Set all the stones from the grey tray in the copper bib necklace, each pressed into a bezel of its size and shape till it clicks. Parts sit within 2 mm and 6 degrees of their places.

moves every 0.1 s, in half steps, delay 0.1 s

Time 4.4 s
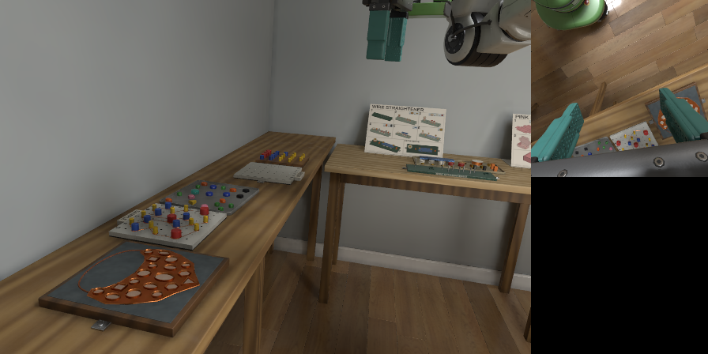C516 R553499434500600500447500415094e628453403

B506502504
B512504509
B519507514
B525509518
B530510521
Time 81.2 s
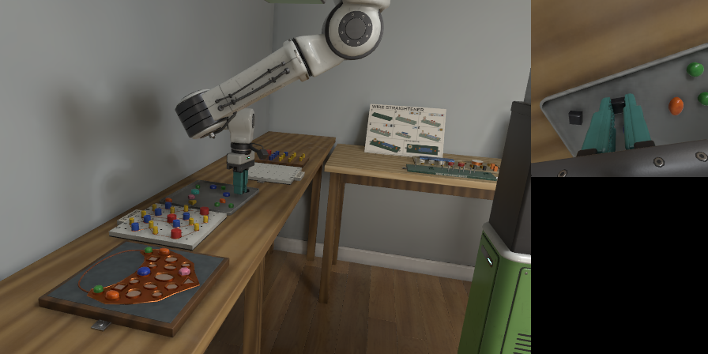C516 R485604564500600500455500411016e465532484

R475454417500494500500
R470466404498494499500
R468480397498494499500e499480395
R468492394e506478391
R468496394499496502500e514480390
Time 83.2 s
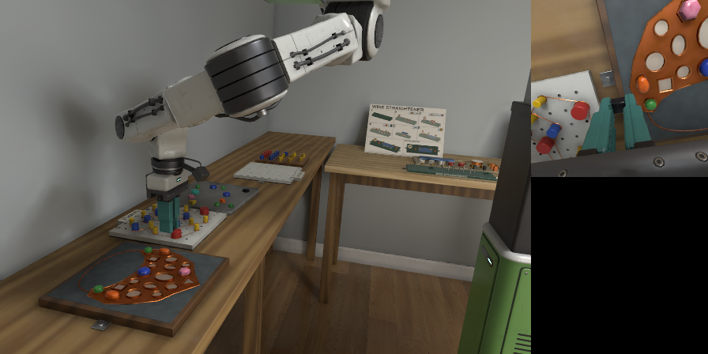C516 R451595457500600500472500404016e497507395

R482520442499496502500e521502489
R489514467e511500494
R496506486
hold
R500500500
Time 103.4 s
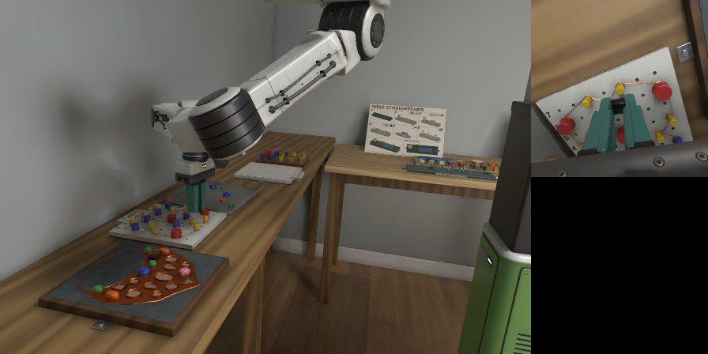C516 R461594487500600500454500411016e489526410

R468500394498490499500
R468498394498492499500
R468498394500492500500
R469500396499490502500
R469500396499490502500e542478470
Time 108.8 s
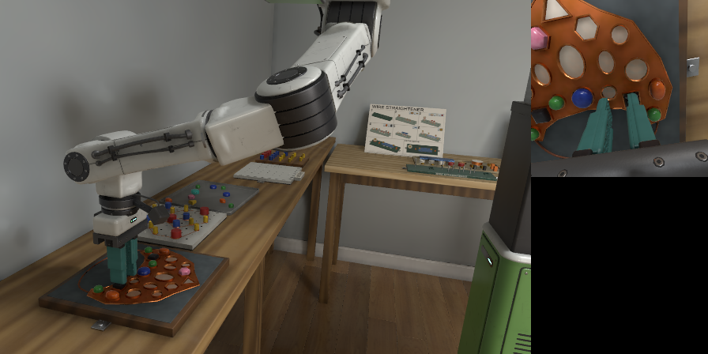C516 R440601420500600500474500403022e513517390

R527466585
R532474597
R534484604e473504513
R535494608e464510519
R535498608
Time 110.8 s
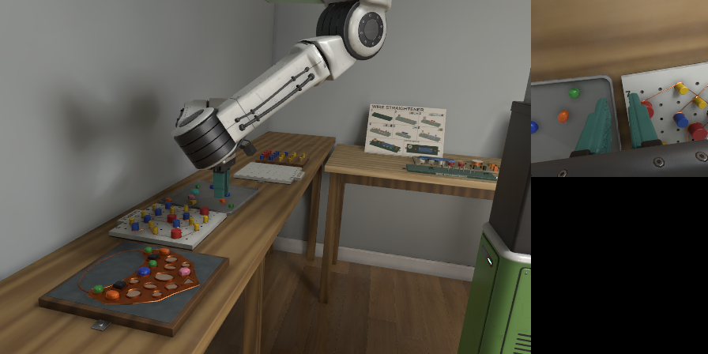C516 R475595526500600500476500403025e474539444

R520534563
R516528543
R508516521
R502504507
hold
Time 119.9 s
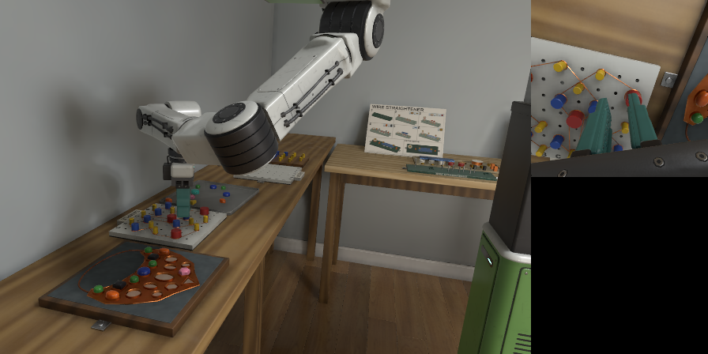C516 R455594483500600499514499401024e494532409

R527500603502538501500e439506569
R524498603503538500500
R524498603501540498500
R525500602500540500500
R525500602500538500500e451500592
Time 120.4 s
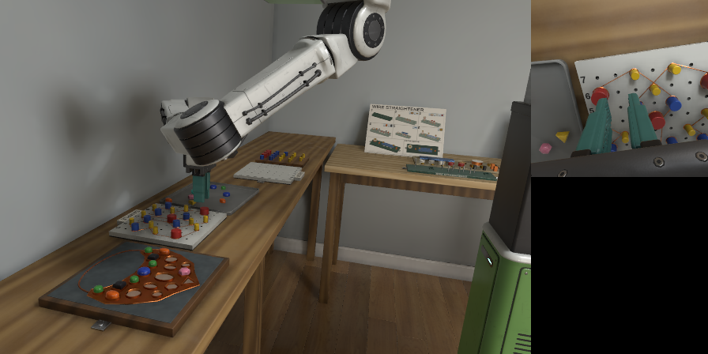C516 R463594513500600500474500403024e478533429

R525500602500538500500e457496595
R525508602502538501500e464498599
R525518599502538501500e474502597
R521526591500536500500e482504590
R518532580501532498500e491506580
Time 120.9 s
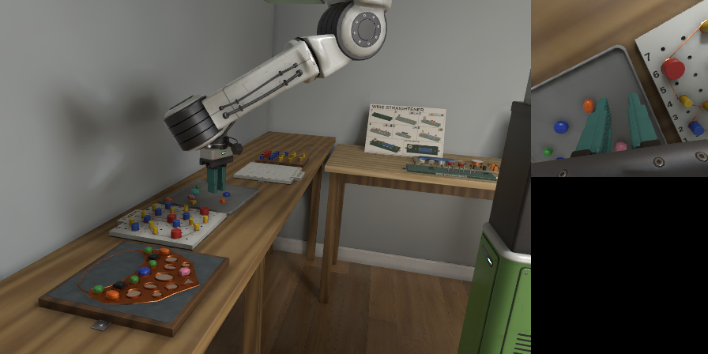C516 R469596540500600499442499418024e467533455

R515532561503526500500
R510526540502518501500
R504516520502510501500
hold
R500500500500500500500
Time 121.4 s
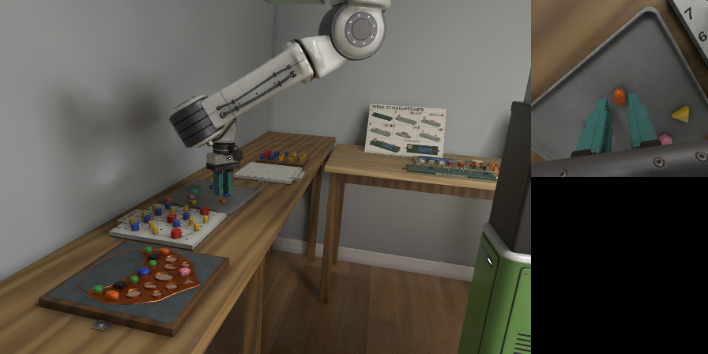C516 R472603551500600500429500430024e466535469

hold
hold
hold
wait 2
R500500497
hold
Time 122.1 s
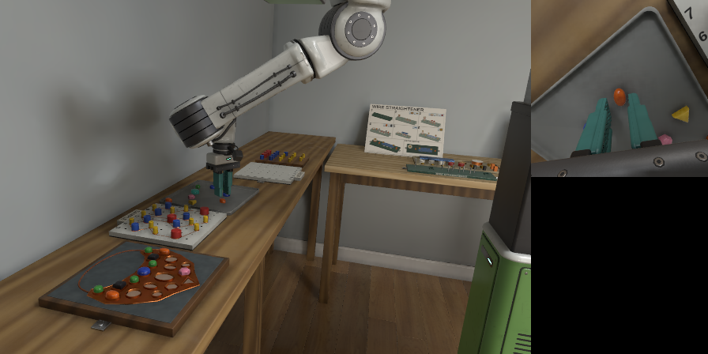C516 R472603551500600500429500430024e466535469

hold
hold
R500512500
R500524500
R502526501
R502518501
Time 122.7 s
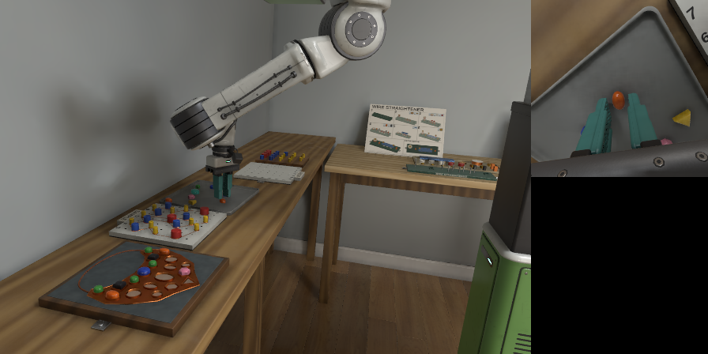C516 R472606551500600500429500430024e467536469

hold
R500502500
hold
hold
R500500500500500500476
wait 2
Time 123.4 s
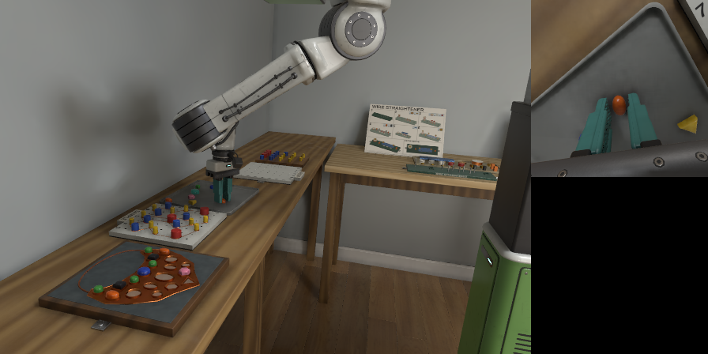C516 R472608551500600500429500430024e467537470

hold
hold
hold
R500490500
R500476500
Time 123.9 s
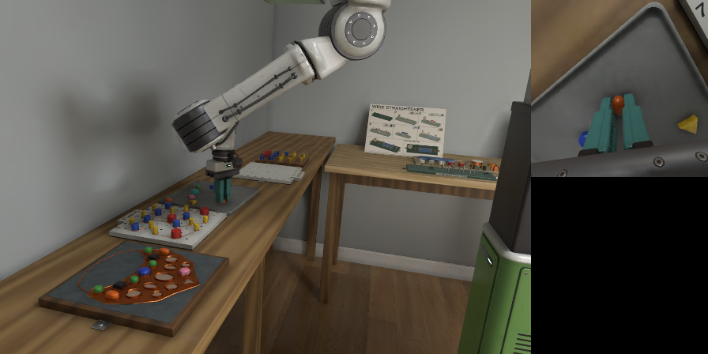C516 R472608551500600500429500430014e468537470

R498462485500498500500
R495454461500494500500e489478458
R491452434500490500500e493476432
R489456413500490500500e502480413
R488466402498488499500e512484401
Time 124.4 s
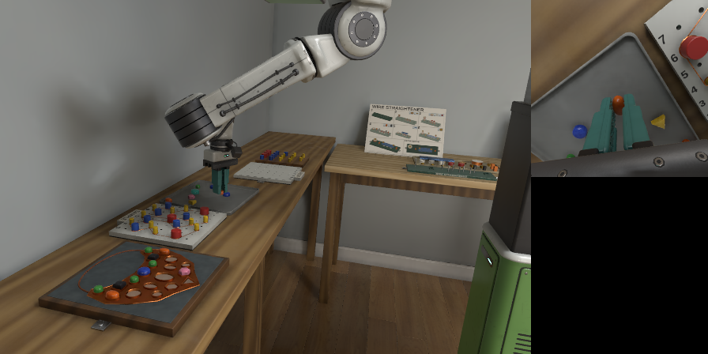C516 R471597541500600500432500426014e466533461

R486480395498488499500e522486397
R485490393498488499500e530486396
R485498393500488500500e537486397
R485500393500488500500
R485500393498488499500
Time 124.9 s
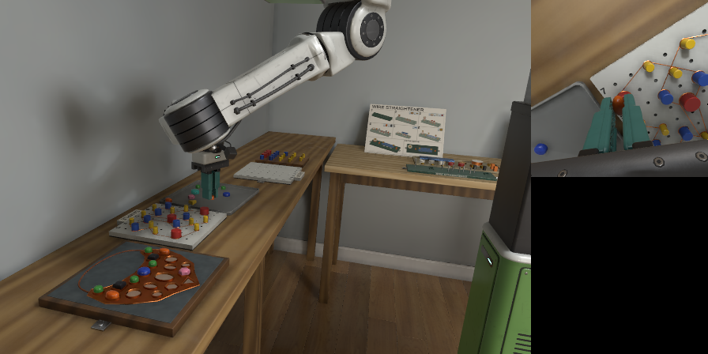C516 R467594516500600501440500420014e472529434

R485498393498488499500
R485498393500488500500
R486500392500488500500e563470417
R486500392500490500500
R483500392497490500500
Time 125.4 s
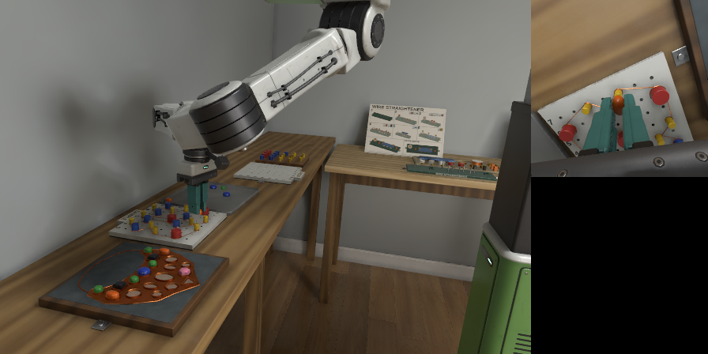C516 R463594485500600501450500413014e488524409

R483500392497488500500
R485500393500488500500
R485498393500488500500
R485498393500488500500e561470458
R485500393500488500500e559472464
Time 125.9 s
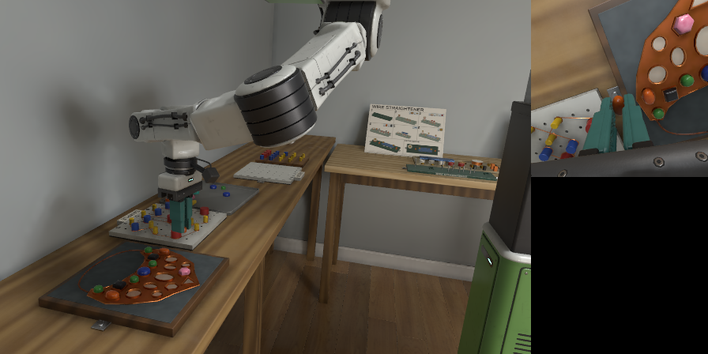C516 R458594456500600500459500409014e506517393

R485502393500488500500e556478469
R485504393500488500500e552484477
R485510396499488502500e544490483
R487516406499488502500e536496489
R489520421500490500500e524502494
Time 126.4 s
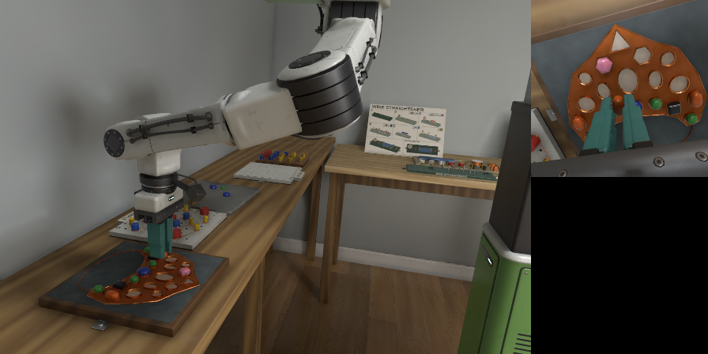C516 R454595428500600500470500405014e520512386

R492520442500494500500
R496514465500496500500
R498506485
hold
hold
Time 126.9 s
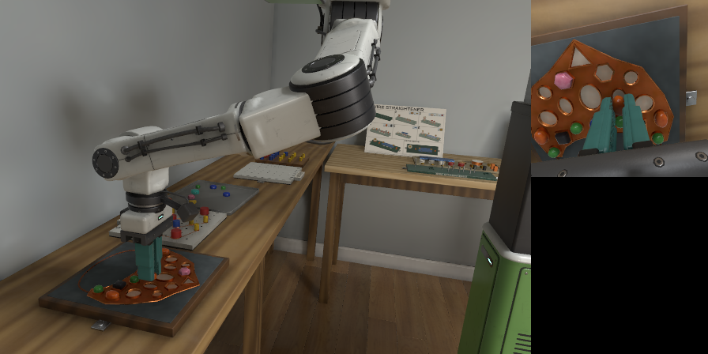C516 R453599417500600501474501403014e524513385

hold
hold
hold
R500498503
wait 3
R500510500
R501520498
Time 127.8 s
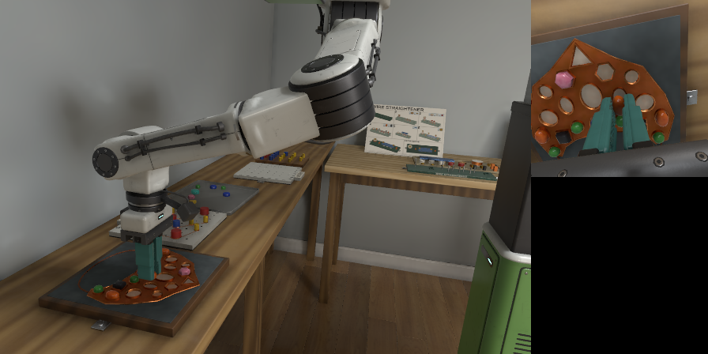C516 R453599417500600500474500403014e524512385

R500522500500502500500
R502518501
R502510501
hold
hold
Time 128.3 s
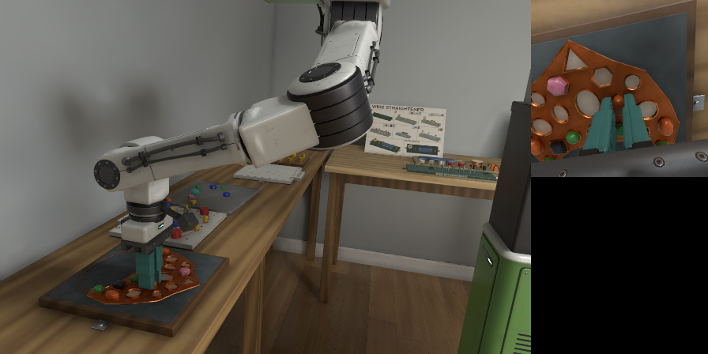C516 R453603417500600500473500404014e524515386

R500500500500500500510
R500500500500500500507
hold
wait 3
R502494501
R502486501
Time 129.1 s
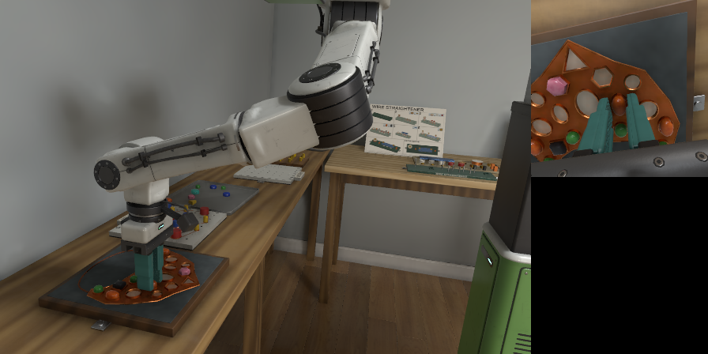C516 R453603417500600500473500404021e524515386

R503482508
R506488521
R506500524
R502510513
R500516503
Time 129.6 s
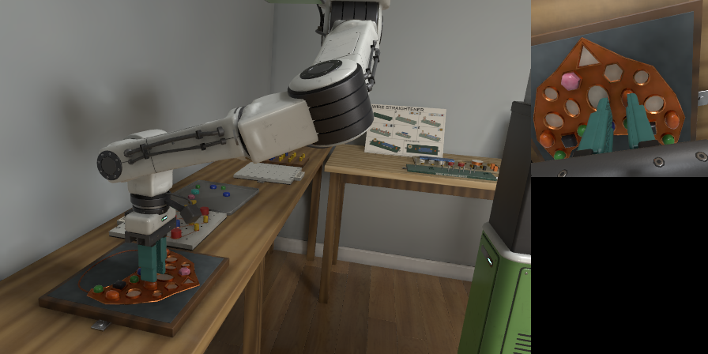C516 R454601421500600500473500404021e524514386

R500516500
R500520500
hold
hold
R500504500501500498511
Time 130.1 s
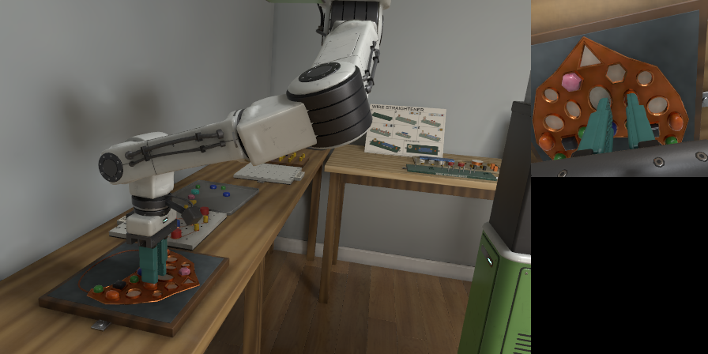C516 R454602421500600500474499404021e523515386

R500488506
R505472531e493484496
R509462559502498501500
R513468586
R514474600500496500500
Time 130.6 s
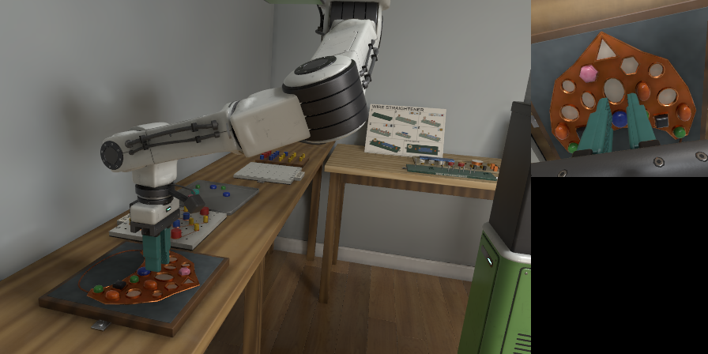C516 R455597427500600500474500403026e522513386

R514484608
R514492608500496500500e445518526
R516498610e441524534
R516500610500498500500e439528539
R516500610500496500500e438532547
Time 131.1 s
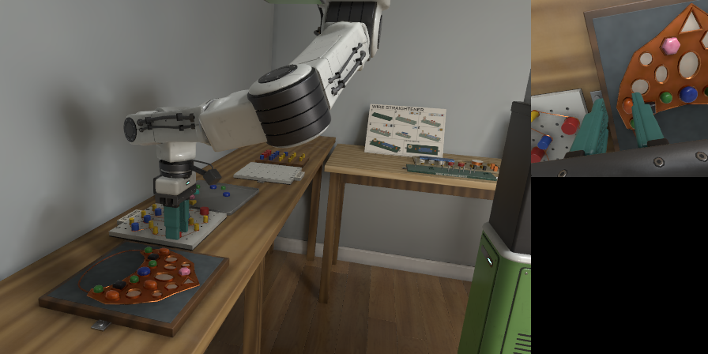C516 R458594455500600500477500403032e509517392

R516498610e437536554
R516500610500498500500e436536561
R516500610501496498500e436534566
R515500607
R515500607500498500500
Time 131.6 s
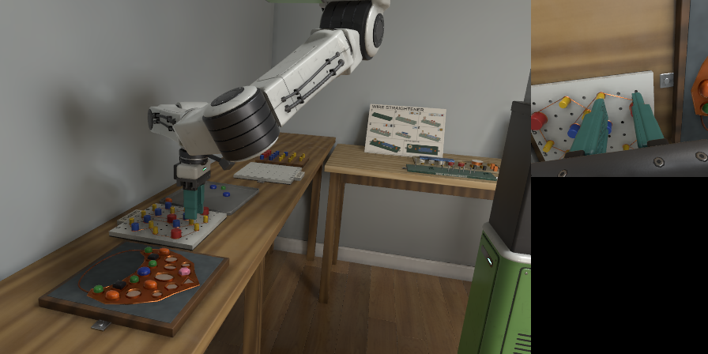C516 R462594484500600500480500402032e492526407

R516498610502498501500
R516500610502496501500
R514500608500496500500e450524597
R514500608e453518599
R517498608500498500500e461516602
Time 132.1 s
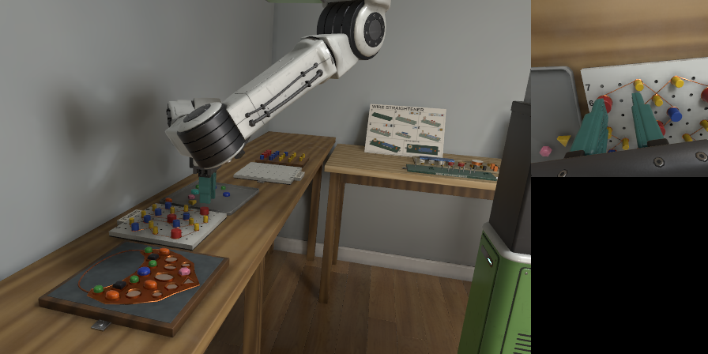C516 R466594513500600500483500401032e478535431

R517500608502496501500e470516604
R516500610502496501500e474512605
R514502608e480508608
R515506607500498500500e487504606
R514514605500496500500e494502604
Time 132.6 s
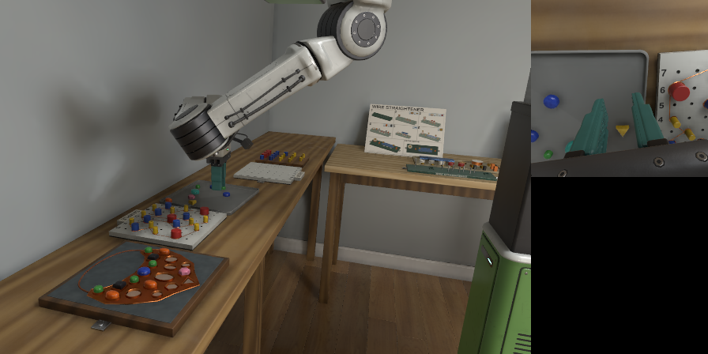C516 R471594542500600500486500401032e469538459

R513526597502496501500e503506593
R511534584e508506579
R508534563502498501500
R504528544
R501516520
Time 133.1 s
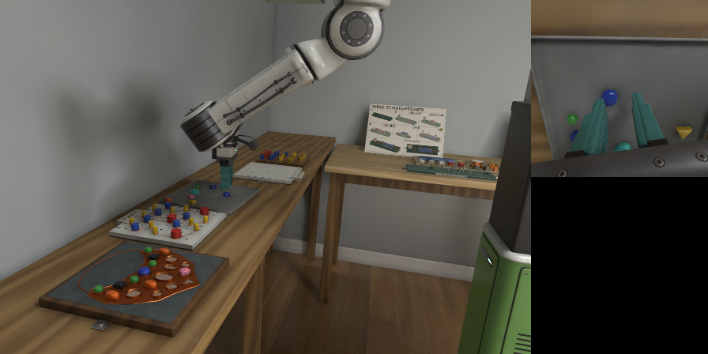C516 R474601566500600499488499401032e470539483

R500506506
hold
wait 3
R498498499
hold
hold
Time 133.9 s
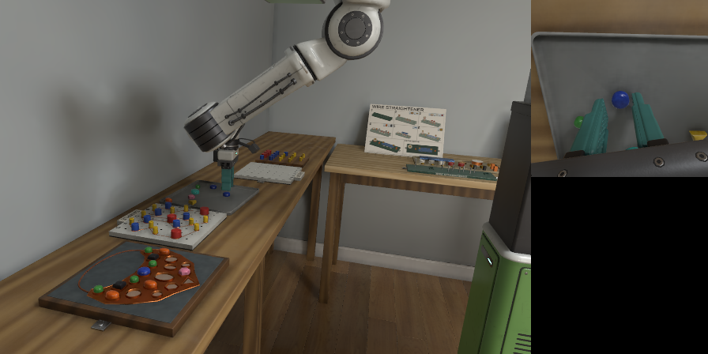C516 R474603568500600500489500401032e471540486

hold
R500514500
R500526500
R501526498
R501518498
R500510500
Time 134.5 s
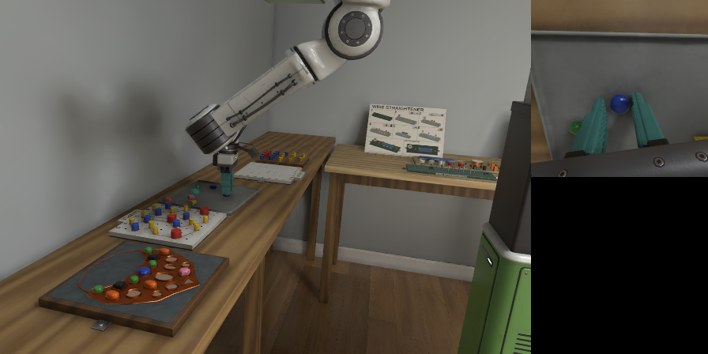C516 R474607568500600500489500401032e472541486

hold
hold
hold
R500498500500500500468
hold
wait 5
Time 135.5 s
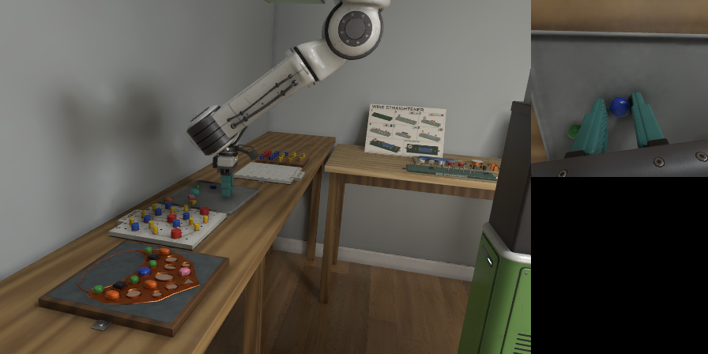C516 R474608568500600500489500401032e472542486

hold
hold
hold
R501492498
R501478498
